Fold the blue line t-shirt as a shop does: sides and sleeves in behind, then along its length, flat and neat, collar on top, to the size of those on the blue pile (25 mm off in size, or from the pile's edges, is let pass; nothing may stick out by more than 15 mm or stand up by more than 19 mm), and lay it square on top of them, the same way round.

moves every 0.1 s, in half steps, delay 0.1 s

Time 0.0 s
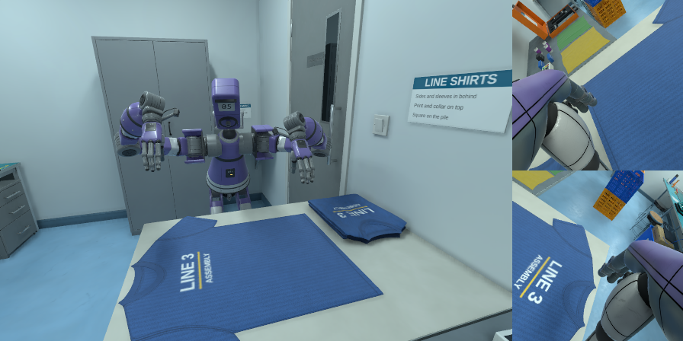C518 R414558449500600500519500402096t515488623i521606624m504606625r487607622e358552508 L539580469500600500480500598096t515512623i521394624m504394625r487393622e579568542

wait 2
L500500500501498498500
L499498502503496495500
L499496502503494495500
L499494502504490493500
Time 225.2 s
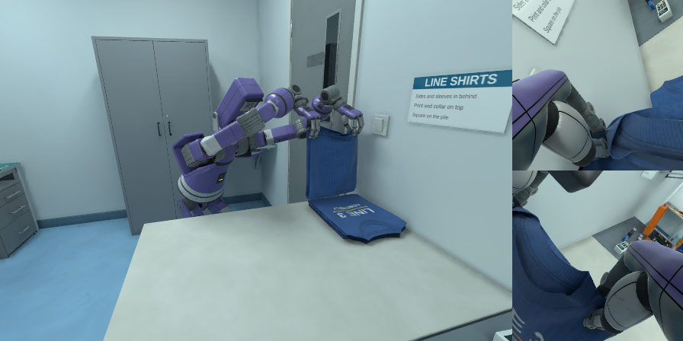C518 R564551520510599494553489416003t514533626i522550626m503551626r487548622e493530496 L612551526526597500447514584001t516467625i521450626m503451626r488452622e566554599

R508504523500508500500e504492532 L508504508500508500500
R507504519500506500500e503492528 L508504506500506500500
R505502513500506500500 L505502505500504500500
R502500508 L503502505500504500500
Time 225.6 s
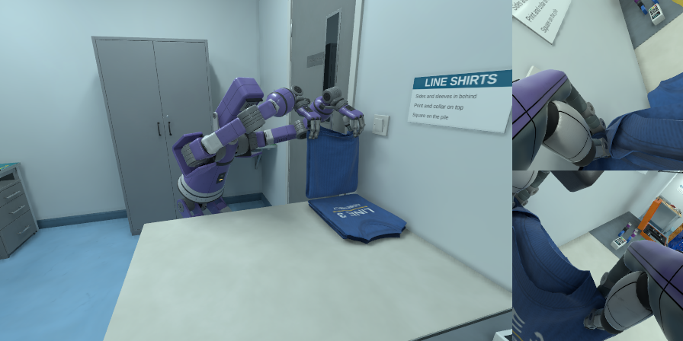C518 R566551524509599493548490413003t513533626i522550626m503551626r487548622e494529503 L614551527526597499451514586001t516467625i521450626m503451626r488452622e566554600

R501500504
L500500500
hold
hold
hold
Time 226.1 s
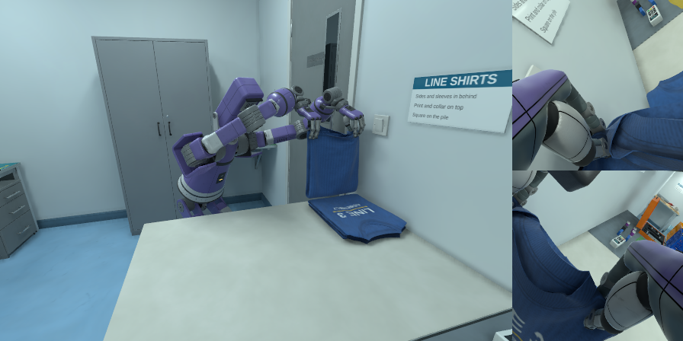C518 R566552525509599493548489413003t513533626i522550626m503551626r487548622e494529503 L614551527526597499452514587001t516467625i521450626m503451626r488452622e566555601

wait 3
R500504500 L500504500
R500508500e497496497 L500510500
R501512498e495494495 L501514498
R501514496e494494493 L501514496
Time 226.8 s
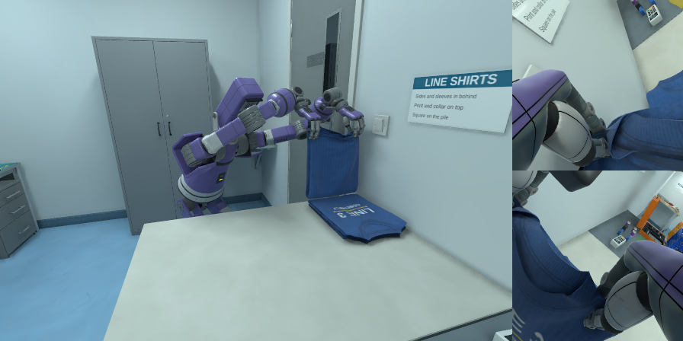C518 R566553525509599493548489413003t513533626i522550626m503551626r487548622e494528503 L614553527526597499452514587001t516467625i521450626m503451626r488452622e566556601

R501516496e496498491 L502514493
R501516494e496498491 L502514493
R501516487502500500500e495496487 L502516489502498500500
R502512481502498501500e491496482 L503514485
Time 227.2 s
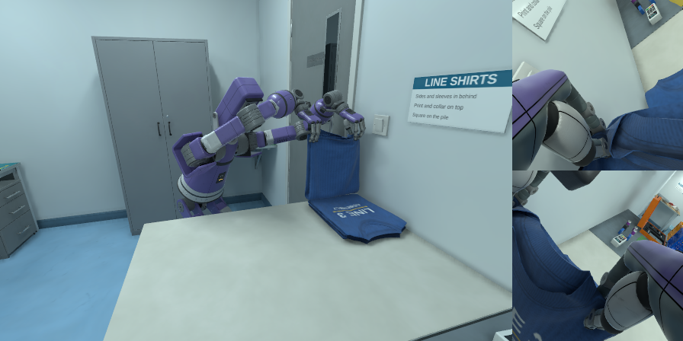C518 R566556524509599493548489413003t513533626i522550626m503551626r487548622e493528501 L614556526526597499452514587001t516467625i521450626m503451626r488452622e566557601

R504510472502496501500e491492480 L503512477501498498500
R505512468504496501500e488492474 L504512472502496500500
R505512462504496501500e489496470 L503512470504496499500
R505512462505496503500 L503512470504496499500
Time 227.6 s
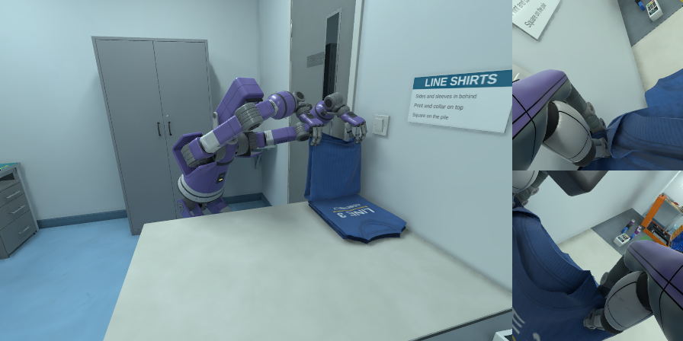C518 R567559518509600496550492414003t513533626i522550626m503551626r487548622e490526495 L615559521526596501450513586001t516467625i521450626m503451626r488452622e566557596

R505516462503496503500 L505516470504494499500
R507518461502496501500 L505518470504494499500
R507518463502496501500 L505518470502496500500
R506516466502496501500 L506518474502496500500
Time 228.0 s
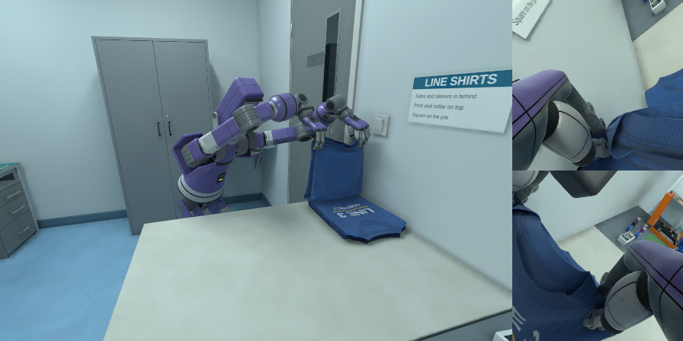C518 R568562510507600498553495415003t513533626i522550626m503551626r487548622e490529489 L616562515527596505447511584001t516467625i521450626m503451626r488452622e567557591

R505516470502496501500 L504518476504496501500
R504514474 L505514478
R502510483502498500500 L503508487502498500500
hold
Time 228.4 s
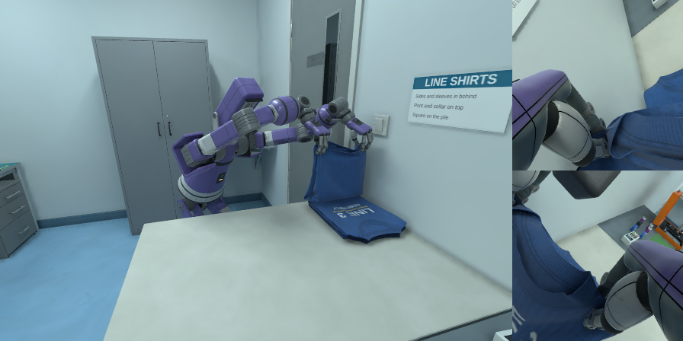C518 R569566504506600500555497417003t514533626i522550626m503551626r487548622e489531484 L617566510526596508445508583001t516467625i521450625m503451626r488452622e567557586

hold
hold
hold
hold
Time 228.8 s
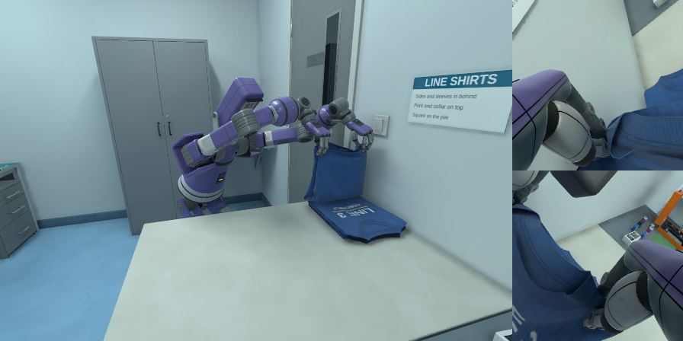C518 R569566503507600500556497417003t514533626i522550626m503551626r487548622e489531484 L617566510526596508444509583001t516467625i521450625m503451626r488452622e567557586

hold
hold
hold
hold
